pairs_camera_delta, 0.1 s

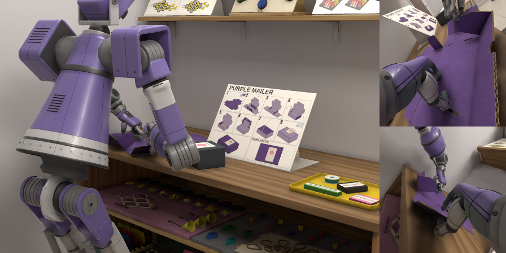R -158 79 2124, -3 73 68, -23 -67 70, 15, tips 16 18 107, 19 53 108, 7 44 74, -10 41 66. L -252 68 2358, 7 97 24, -90 -4 44, 25, tips 16 -19 106, 16 -75 107, 7 -43 74, -10 -41 66. Base. Camera 524, 0 -98 -19

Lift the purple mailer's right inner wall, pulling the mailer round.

R: position x=+1 y=+2 z=+0 rotation rx=-0.5 ry=+0.0 rz=-0.3 grip=-9 thumb thumb_x=+0 thumb_y=+6 thumb_z=-1 index index_x=+0 index_y=-4 index_z=-2 middle middle_x=+0 middle_y=+0 middle_z=-1 ring ring_x=+0 ring_y=+0 ring_z=-1 | L: position x=+0 y=+14 z=-3 rotation rx=-1.1 ry=+0.0 rz=-0.5 grip=+1 thumb thumb_x=+5 thumb_y=+2 thumb_z=+2 index index_x=+0 index_y=+0 index_z=+0 middle middle_x=+0 middle_y=+0 middle_z=+0 ring ring_x=+0 ring_y=+0 ring_z=+0 | base forward=+0 left=+0 turn_left=+0.0
